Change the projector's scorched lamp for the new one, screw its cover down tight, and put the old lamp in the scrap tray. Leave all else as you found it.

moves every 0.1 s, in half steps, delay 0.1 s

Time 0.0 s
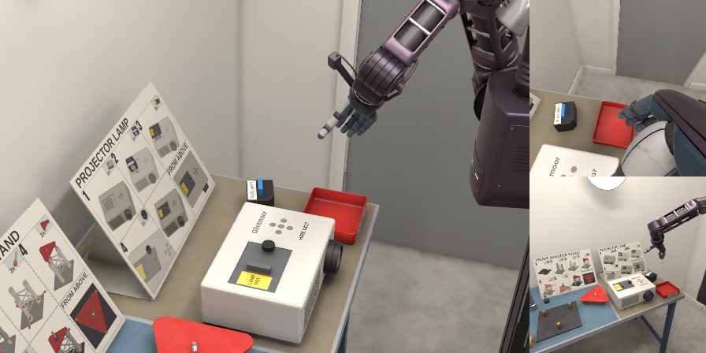C535 R533699572443582502546530584080t513490603i518589604m503590605r489590602l476588586e594629589

hold
R500496500
R500490500e500490500
R502480499e499478498
R502470499e499468498
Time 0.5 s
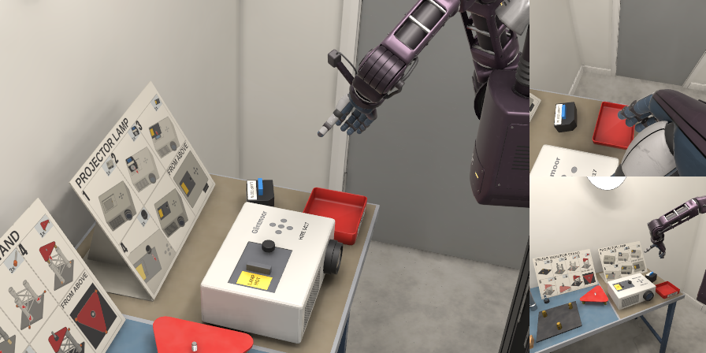C535 R533696572443582502546530584080t513490603i518589604m503590605r489590602l476588586e594627589

R501460497e500462500
R499452498e501458502
R500448500e502456504
R500454500e501456502
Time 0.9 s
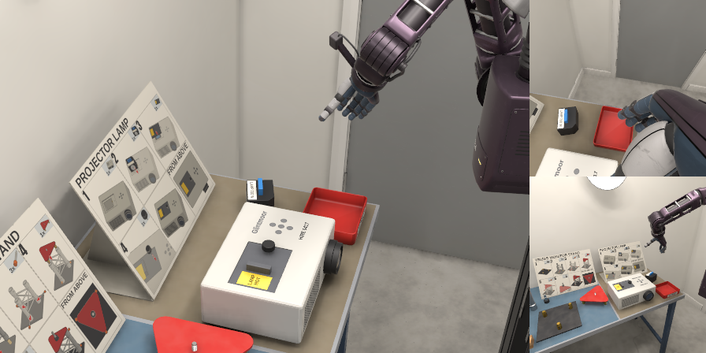C535 R533686572443582501546530584080t513490603i518589604m503590605r489590602l476588586e594618589

R500456500e500458500
R500456500e500458500
R502460499e500458500
R502460499e500458500
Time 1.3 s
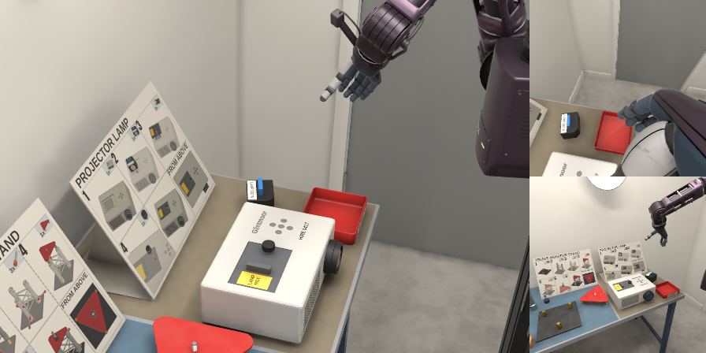C535 R533677572443582501546530584080t513490603i518589604m503590605r489590602l476588586e594609589

R500456500e500458500
R500458500e500458500
R502458499e500458500
R501460497e499460498
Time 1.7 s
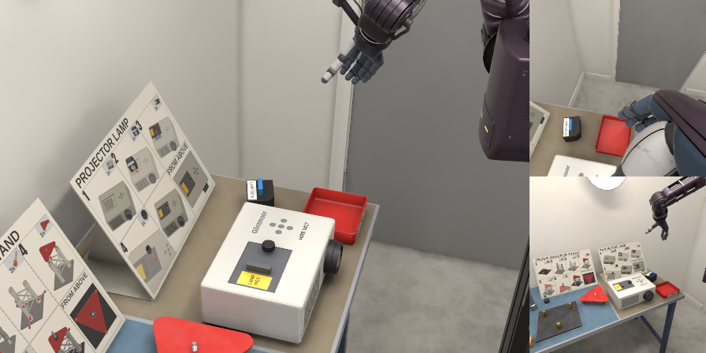C535 R533669572443582501546530584080t513490603i518589604m503590605r489590602l476588586e594602589

R499460498e499460498
R500458500e500458500
R500458500e500458500
R502458499e500458500
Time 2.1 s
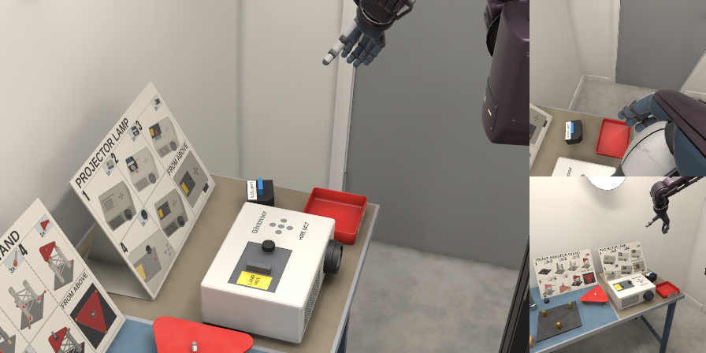C535 R533660572443582502546530584080t513490603i518589604m503590605r489590602l476588586e594593589

R502462499e499460498
R500462500e500460500
R499458498e500460500
R499458498e500460500
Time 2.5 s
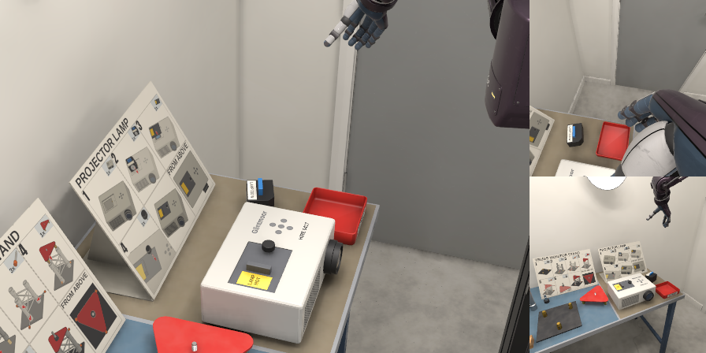C535 R533650572443582502546530584080t513490603i518589604m503590605r489590602l476588586e594582589

R502460499e500460500
R502464499e499460498
R500474500e497462497
R500484500e497474497
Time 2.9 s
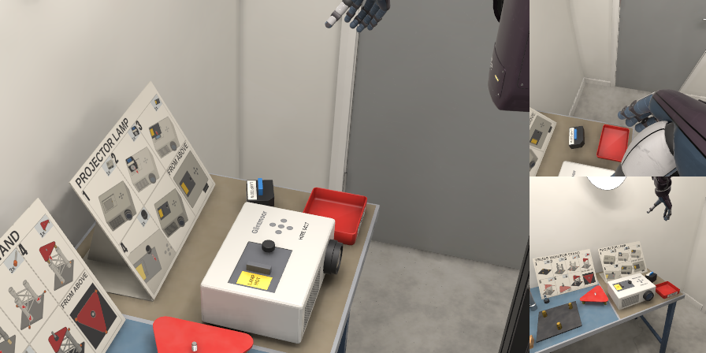C535 R533643572443582502546530584080t513490603i518589604m503590605r489590602l476588586e594574589

hold
hold
hold
hold
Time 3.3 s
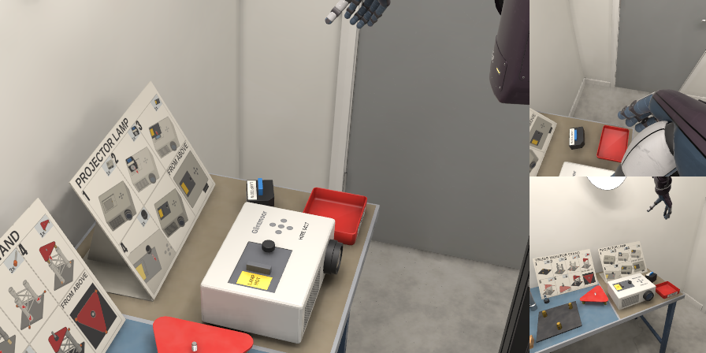C535 R533642572443582502546530584080t513490603i518589604m503590605r489590602l476588586e594573589

hold
Re491500510
Re477502527
Re465504536
Re469504530
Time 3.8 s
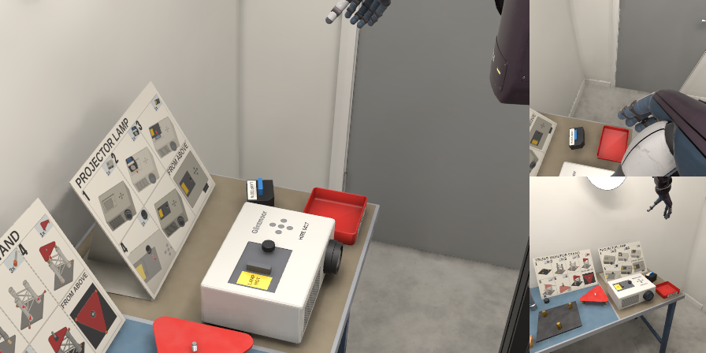C535 R534642572443582502546530584080t513490603i518589604m503590605r489590602l476588586e589573593

hold
hold
hold
hold
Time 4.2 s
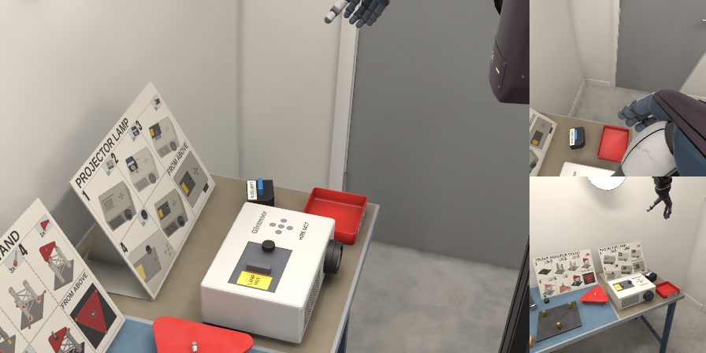C535 R533642572443582501546530584080t513490603i518589604m503590605r489590602l476588586e588573595

B502506503
B506515509
B511526515
B515537521
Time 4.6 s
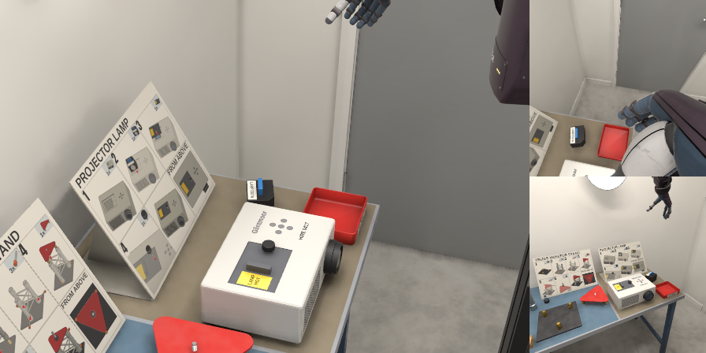C535 R532642568443582500544531584080t513490603i518589604m503590605r489590602l476588586e584573588

B519546526
B521552530
B523557533
B523559534
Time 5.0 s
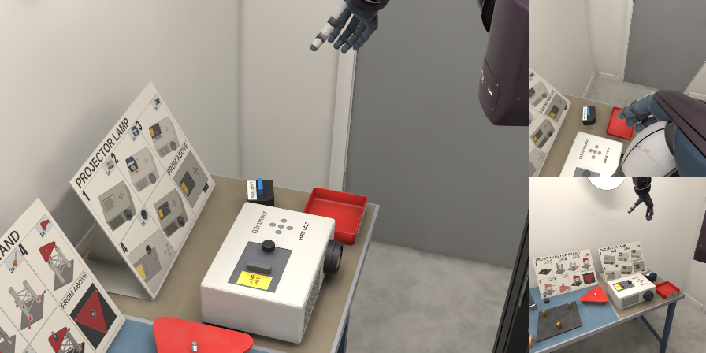C535 R523642541443582497538530588080t513490603i518589604m503590605r489590602l476588586e575573569

B523560535
B523559534
B522555532
B520549529
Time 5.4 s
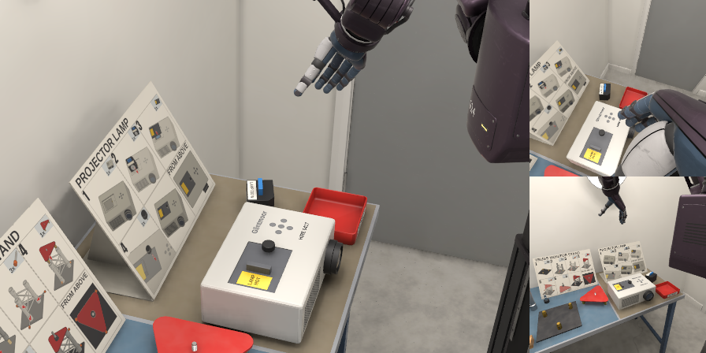C535 R515642505444582491529530591080t513490603i518589604m503590605r489590602l476588586e564573538

B517541524
B514533519
B509523513
B505513507
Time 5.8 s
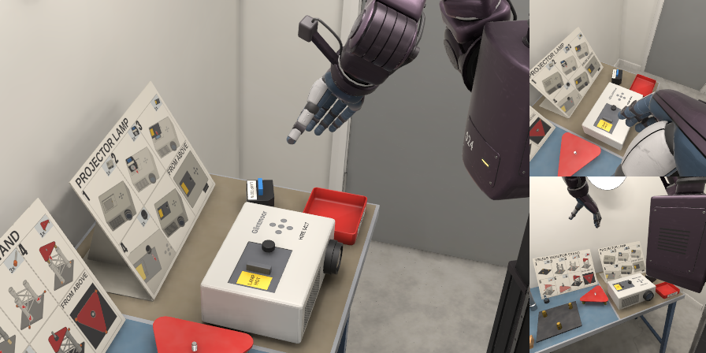C535 R511642475445582487521529593080t513490603i518589604m503590605r489590602l476588586e557573512

hold
hold
hold
hold
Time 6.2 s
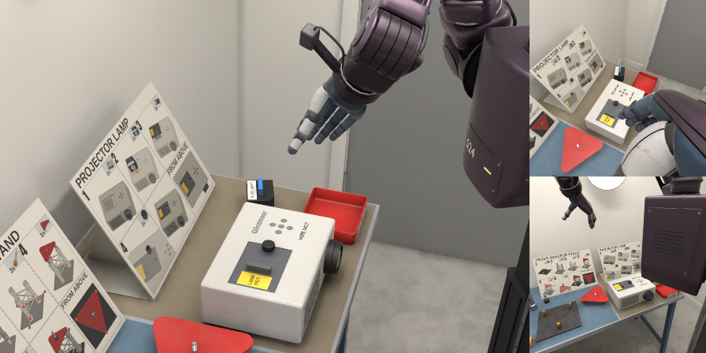C535 R511642473445582486521530593080t513490603i518589604m503590605r489590602l476588586e557573511

hold
hold
hold
hold
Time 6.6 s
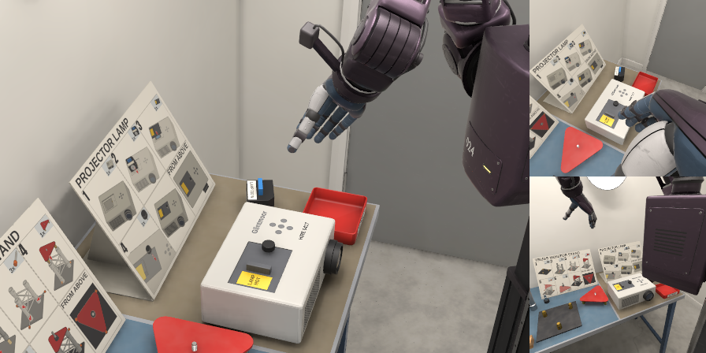C535 R511642473445582486521530593080t513490603i518589604m503590605r489590602l476588586e557573511

hold
hold
Ri501500500r500493501l500499501
Rm501500500r500468497l501483506
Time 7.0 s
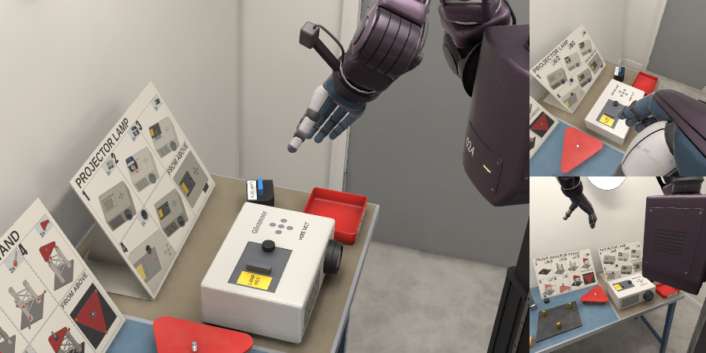C535 R511642473445582486521530593080t513490603i518589604m503590605r489590602l476588586e557573511

Ri502500500m502500500r501447475l505456499
Rr502455458l506448476
Rr501478462l504465460
Rl501489469
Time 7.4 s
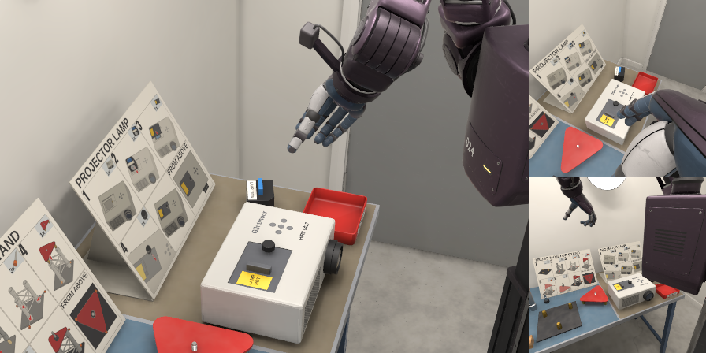C535 R511642473445582486521530593080t513490603i520589604m505590605r491534571l482536575e557573511

Rl500501486
Rr500500498l500500495
R502502499r500500498l500500497
R500508496494502496500
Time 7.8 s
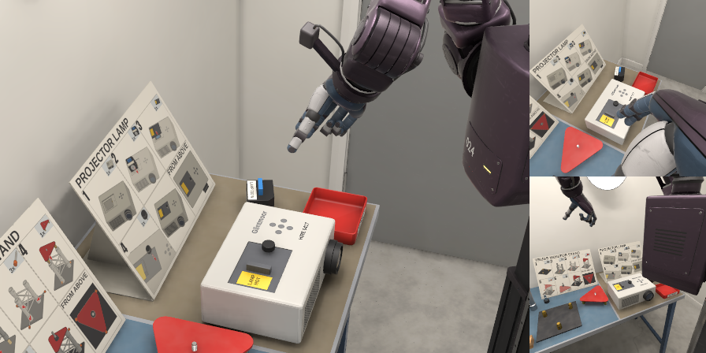C535 R511642473445582486521530593080t513489603i520589604m505590605r491534559l482533552e557573511

R502522490483504490500r500500498
R503536486471508484500
R505548481460514478500r500500498e445514538
R509558475451520471500l501500500e428524550
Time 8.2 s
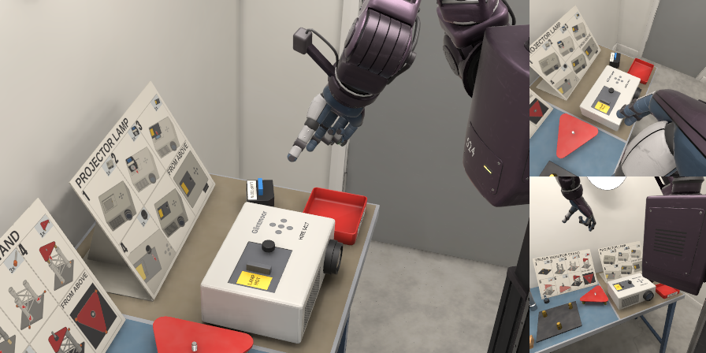C535 R512646471450584478526539588080t513489603i520589604m505590605r491534557l482533550e553574513

R513564469441530464500e419536560
R516562465436542455500e412550570
R516556461430554447500e405566583
R510546463429566441500e409582593
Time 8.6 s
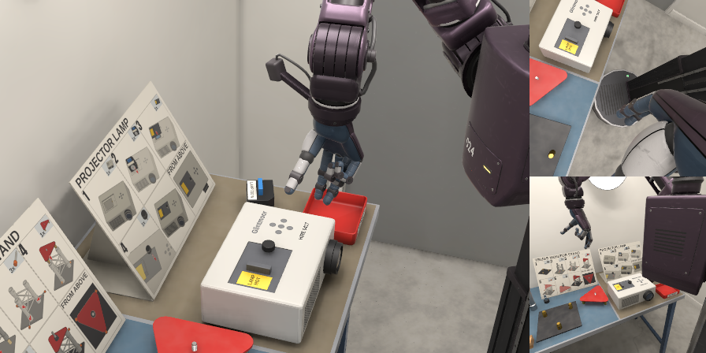C535 R515661463466579450562559551080t513489603i520589604m505590605r491534556l482533550e531585529

R500540470430582432500e413602604
R484536483436594425500e425620612
R464536502442602420500e445632616
R445544525447610416500e468640620
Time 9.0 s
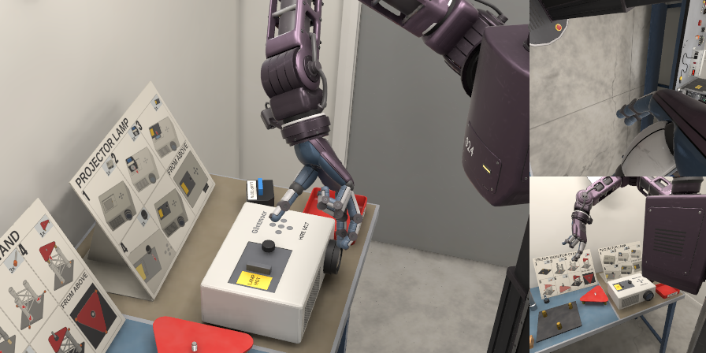C535 R514668457467569435594532486080t513489603i520589604m505590605r491534556l482533550e518602545

R431558553456616412500e493638618
R426578583465620411500e517638619
R432596611472620414500e541626617
R446612635481618419500
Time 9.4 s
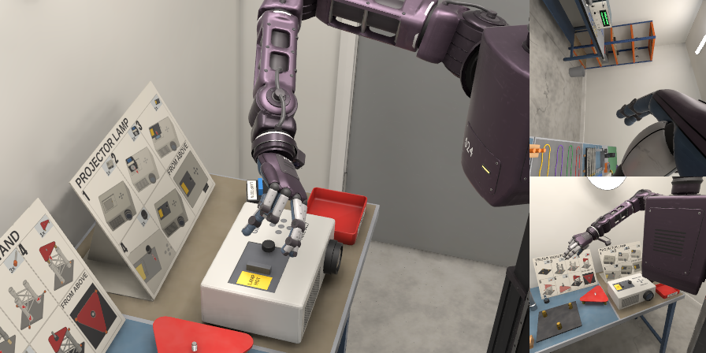C535 R500681468460573445546465419080t513489603i520589604m505590605r491534556l482533550e515631570

R467626659489618422500
R493626670495610432500
R520622676503604440500
R541608674508596447500
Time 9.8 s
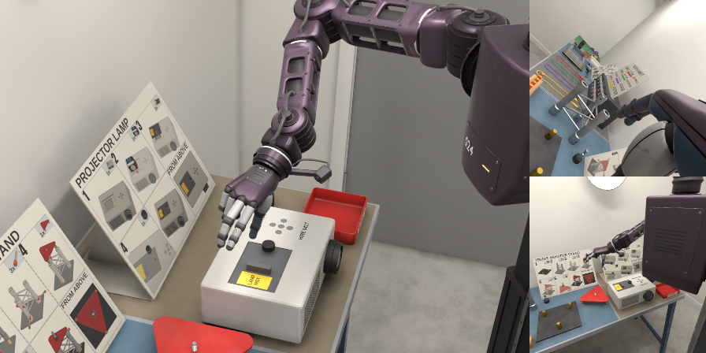C535 R492707501470590469449458425080t513489603i520589604m505590605r491534556l482533550e530651592

R557588661512584456500
R564570642516572465500
R562550617517558473500
R555534594515546479500
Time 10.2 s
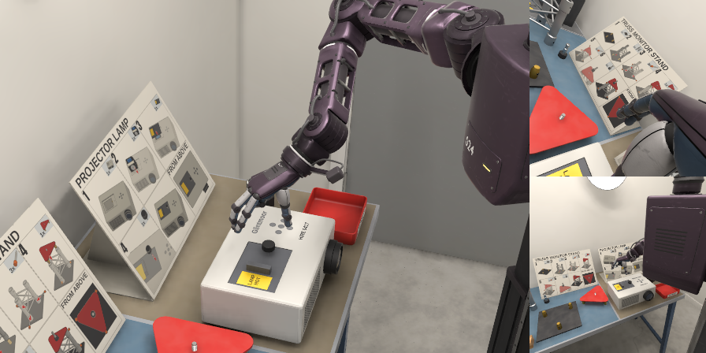C535 R503727537490599490405487472080t513489603i520589604m505590605r491534556l482533550e547654605

R541520565512532486500
R524510536508518492500
R510504513503508497500
hold
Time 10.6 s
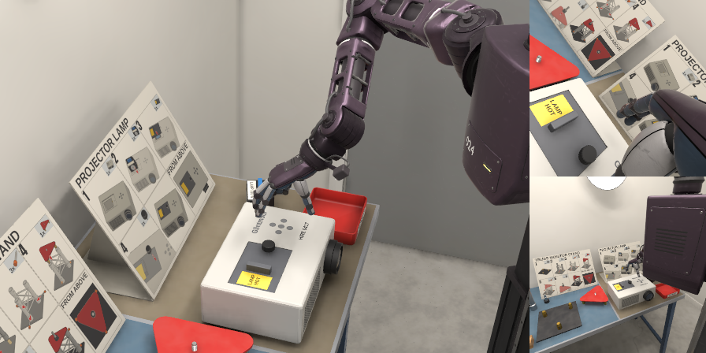C535 R512732553500600500400500498080t513489603i520589604m505590605r491534556l482533550e554653609

hold
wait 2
R500498496
hold
R500500496
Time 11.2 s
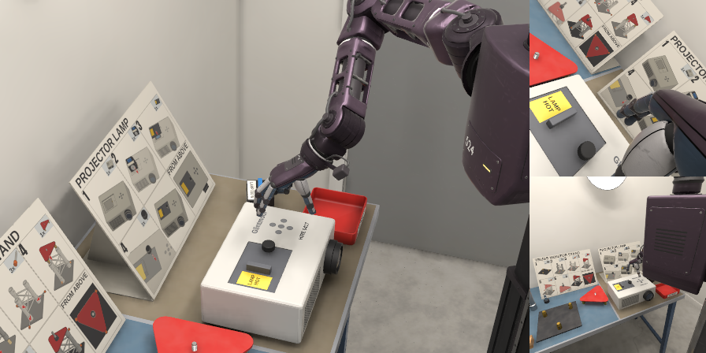C535 R512732553500600500400500498080t513489603i520589604m505590605r491534556l482533550e554653609

hold
hold
hold
R491510499502516499500t500510501i500487501m500489500
R479524502502534499500t500512501i500485501m500488500
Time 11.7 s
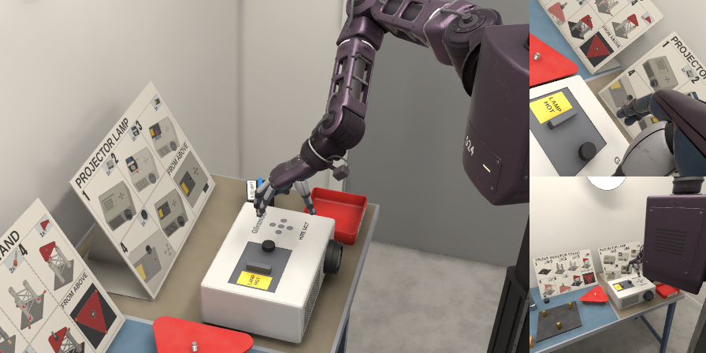C535 R512733553500600500400500500080t513490603i520588604m505589605r491534556l482533550e552654608

R468540502500550500500t500513501i500487500m500488500
R464550502500558500500t500505501i500499500m500498500
R474554500502542499500t501522499i499491500m500489499r500500498l500500498
R489548500503522501500t500506500i500496500m500497500r500500499l500500499
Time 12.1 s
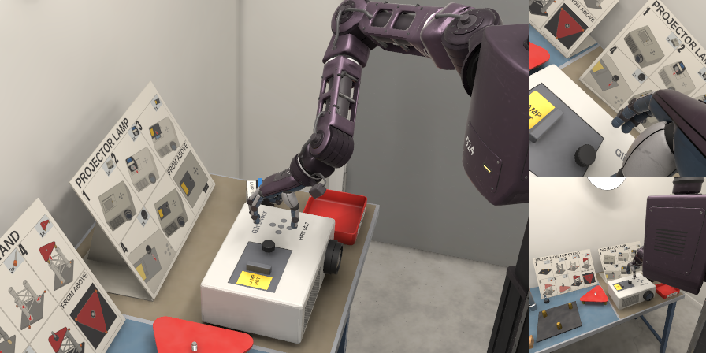C535 R506741554500600500405500531060t513503605i520574605m505577605r491534556l482533550e545660602

R498528501t501521497i499488499m500489499r500500498l500500499
Rt499492500i501503500m500501501r500500501l500500501
Rm500502500
Ri501507500
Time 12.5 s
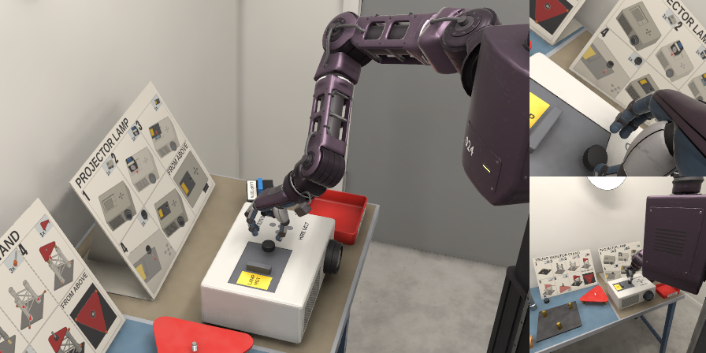C535 R504747554500600501409500541036t513518604i519566605m505569605r491534555l482533549e542665598

hold
R501502497t500507500i500493500m500492500
R501516497t501510499i500488500m500488500
R501528497t500510499i500488500m500488500
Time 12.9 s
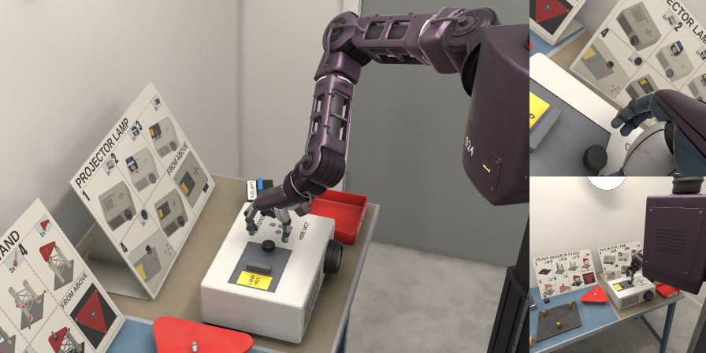C535 R504748554500600501409500540046t512510605i520568605m505568605r491534556l482533550e542666598

R501532497t500511500i500488500m500488500
R499526498t500510500i500494500m500495500
R501516497t500503500i500495500m500495500
R501504497i500498500m500499500
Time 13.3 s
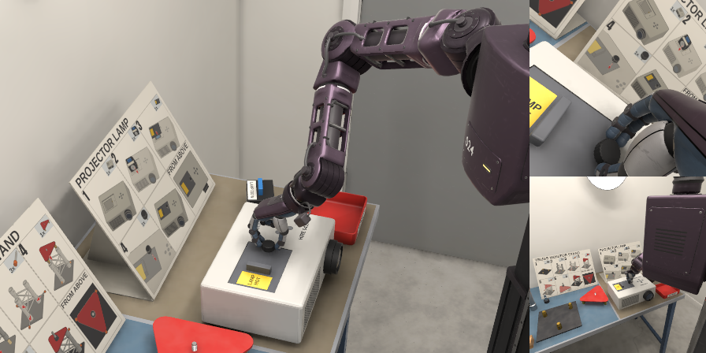C535 R504754554500600501409500540022t512521605i520556606m505556605r491534556l482533550e542669596

Rt501514496i499492498m500492497r500500498l501500499
R502500499499498498500t503527490i498486495m499487494l501500498
Rt504531486i497484494m499485493r500500497
R502498499500494500500t503528488i497485494m500487494l501500498
